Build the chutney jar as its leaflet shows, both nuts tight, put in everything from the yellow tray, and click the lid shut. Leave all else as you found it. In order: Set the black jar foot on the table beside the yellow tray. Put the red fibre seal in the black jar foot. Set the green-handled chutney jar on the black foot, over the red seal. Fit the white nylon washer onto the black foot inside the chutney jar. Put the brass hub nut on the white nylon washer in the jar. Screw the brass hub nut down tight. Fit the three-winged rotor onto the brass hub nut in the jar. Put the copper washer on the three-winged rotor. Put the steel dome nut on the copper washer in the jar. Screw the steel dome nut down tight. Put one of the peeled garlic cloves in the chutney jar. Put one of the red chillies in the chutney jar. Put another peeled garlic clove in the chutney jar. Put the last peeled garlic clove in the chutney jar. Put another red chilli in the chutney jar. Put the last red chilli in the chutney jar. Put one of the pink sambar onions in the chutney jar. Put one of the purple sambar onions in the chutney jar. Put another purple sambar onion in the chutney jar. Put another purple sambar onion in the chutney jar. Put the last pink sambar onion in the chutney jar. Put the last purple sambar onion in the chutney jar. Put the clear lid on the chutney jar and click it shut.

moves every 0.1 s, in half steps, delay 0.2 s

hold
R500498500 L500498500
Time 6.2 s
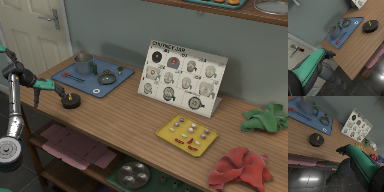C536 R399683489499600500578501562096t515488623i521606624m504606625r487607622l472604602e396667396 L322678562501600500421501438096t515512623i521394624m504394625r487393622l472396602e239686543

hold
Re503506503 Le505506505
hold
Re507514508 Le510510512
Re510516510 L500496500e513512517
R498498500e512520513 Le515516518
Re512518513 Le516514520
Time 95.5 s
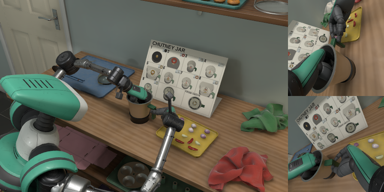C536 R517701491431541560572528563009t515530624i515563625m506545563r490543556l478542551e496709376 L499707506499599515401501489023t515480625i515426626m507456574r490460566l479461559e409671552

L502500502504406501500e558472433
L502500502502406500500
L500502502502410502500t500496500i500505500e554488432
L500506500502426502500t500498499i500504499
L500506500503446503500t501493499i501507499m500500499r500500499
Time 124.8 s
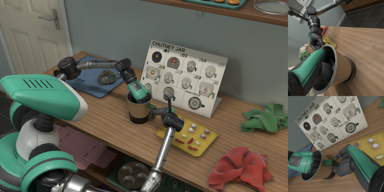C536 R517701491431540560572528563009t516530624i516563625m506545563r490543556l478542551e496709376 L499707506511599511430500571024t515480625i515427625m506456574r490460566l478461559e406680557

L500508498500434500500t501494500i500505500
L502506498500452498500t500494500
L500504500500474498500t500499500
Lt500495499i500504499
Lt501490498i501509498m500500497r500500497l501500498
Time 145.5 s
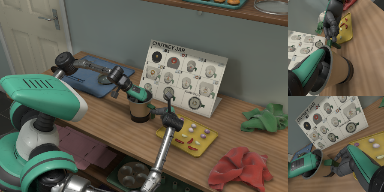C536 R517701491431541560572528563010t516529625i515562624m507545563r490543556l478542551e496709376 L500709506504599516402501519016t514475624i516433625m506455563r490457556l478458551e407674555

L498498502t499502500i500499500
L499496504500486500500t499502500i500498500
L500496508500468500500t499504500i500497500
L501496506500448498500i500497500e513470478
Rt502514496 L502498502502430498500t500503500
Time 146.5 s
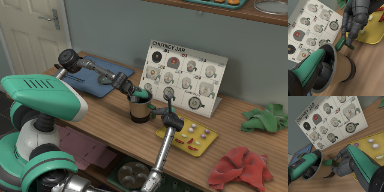C536 R517701491431541560572528563009t515530624i515563625m507545563r490543556l478542551e496709376 L500708507493599513415501448022t515479624i515427625m506456567r490459560l479460554e415665545

L500508500502490500500t500497499m500500501
Lt502487497i502512497m500500498r500500498l500500498
Lt504479494i503519494m500500497r500500497
L500506500500506502500i503520494m500500497r500500497l501500497
L500506498500514502500t504477494i503521494m500500497r500500497l501499497
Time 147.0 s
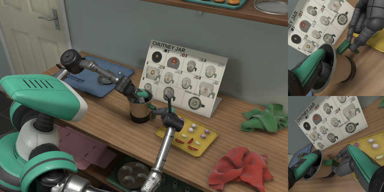C536 R517701491431541560572528563009t515530624i515563625m507545563r490543556l478542551e496709376 L500709507491599513426502433016t514475624i516431625m506456572r490460564l479461558e419663540

L500506498500522500500t503477493i503521493m500500497r500500497
L500506498500530500500m500500497r500500497l500500498
L500506498500534500500t501479494i503521494m500500497r500500497l500500498
L500506498498536500500t500481494i503521494m500500497l500500498e479508522
L500506498500536500500t498482495i503519494m500500497r500499497l500499498
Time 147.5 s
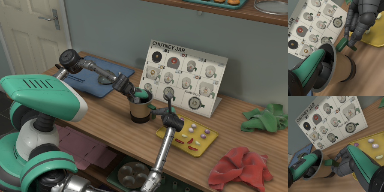C536 R517701491431541560572528563009t515530624i515563625m507545563r490543556l478542551e496709376 L499709508493599514414501449015t518474624i515431625m507456568r490460560l479461555e416665544

L498506498500534500500t498484496i503517495m500500497l500499498
L498506500500530500500t497485496m500499498
L500506500500522500500t496484496i503519495m500499498r499499499l500499499
L500506500500514500500l500499499
hold
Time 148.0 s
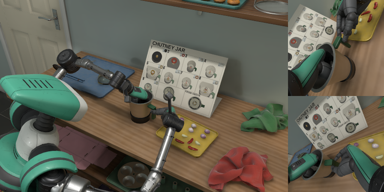C536 R517701491431541560572528563009t515530624i515563625m507545563r490543556l478542551e496709376 L500709507497599515404501473015t519473624i514431625m507456563r490459557l478459552e412667548

Lt494485496i503518495r500498499
Lt493487496i503517495
Lt495489497i503514496
L500504500t497495499i501506499r500501500
L498500500t501500500i500499500
L498498500t500501500i500499500
Lt500502500i500499500
L500498498500490500500t499503500i500499500
L501496496500474500500i500498500
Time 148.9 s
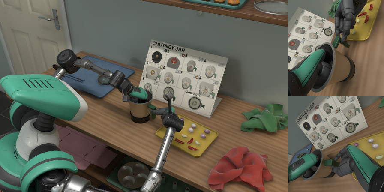C536 R517701491431541560572528563009t515530624i515563625m507545563r490543556l478542551e496709376 L500709507497599515403501475017t520474624i514428625m507455563r490458556l478459551e411667549

L503496497500456500500t500503500e526476467
L502498498502440500500
L502496500502432498500
L500498502502432500500t496500500i501502500m500501512r500502509l501502508
L500502500502444500500t496496500i501506500r500502510e534490456
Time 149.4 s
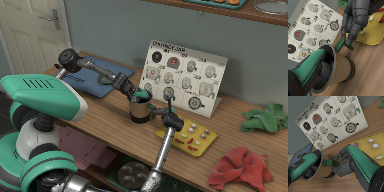C536 R517701491431541560572528563009t515530624i515563625m507545563r490543556l478542551e496709376 L500708507491599513419501441022t519478624i514426625m507455563r490458556l478459551e419663540

L500506500502458500500
L500506502502476500500t499501500i500505500l500500502
L500506502500490500500t501493499i501507498m500500499
Lt502483496i502515496m500500497r500500497l500500498
L498506500t503473492i503523492
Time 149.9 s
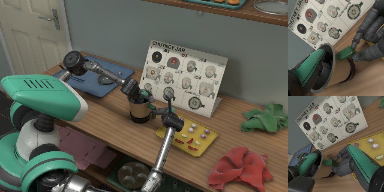C536 R517701491431541560572528563009t515530624i515563625m507545563r490543556l478542551e496709376 L500709507488599509448501415019t515477624i515431626m507457574r490460566l479461559e425662533

L500506500500508500500m500500497r500500497l501500497
L500506500500514500500i504523492m500500497r500500497
L500506500500522500500t503476493m500500497l501499498
L500506498500530502500t502477493i504523493m500500497r500500497l500500498
L500506498500534500500
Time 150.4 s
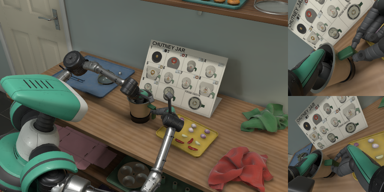C536 R517701491431541560572528563009t515530624i515563625m507545563r490543556l478542551e496709376 L500709507488599509444501417016t516475624i515432625m507456570r490460562l479461556e423662535

L500506498500536500500t498479494i503522493m500500497r500499497l500500498
L500506498500536500500t497481495i504521494m500500497l500499498e478504524
L498506498500536500500t495482495i504520494m500500497r500499498l500499498
L499506496500532500500t493483495m500499498r500499498
L501506496500526500500t491485496i503520494m500499498l500499499
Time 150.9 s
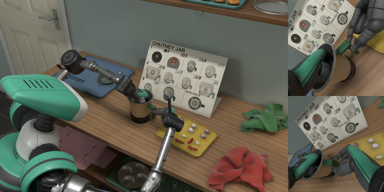C536 R517701491431541560572528563009t515530624i515563624m507545563r490543556l478542551e496709376 L500709507491599512425501434015t521474624i514431625m507456565r490459558l479460553e419663540

Lr499499499l500499499
L501506496500510500500
Lt491484496i504521494r500498499
hold
Lt495486497i503518495r500499500
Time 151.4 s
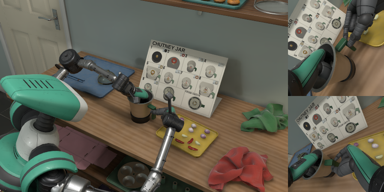C536 R517701491431541560572528563009t515529624i515562624m507545563r490543556l478542551e496709376 L500709507492599513416501447016t521474624i514430625m507455563r490458556l478458551e417664543

L499504496t497494499i502508499r500501500
L499500496t501500500i500499500
Lt500501500i500499500
L500500498t500502500i500499500
Lt500503500i500499500
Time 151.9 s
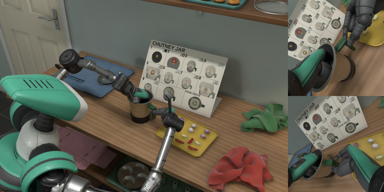C536 R517701491431541560572528563009t515529624i515563624m507545563r490543556l478542551e496709376 L500709507492599513415501447018t521475624i514428626m507455563r490458556l478458551e417664543

Lt500505500i500497500
L498494500t500505500
L498486500
L500472500t500503500
L500462498e496484491
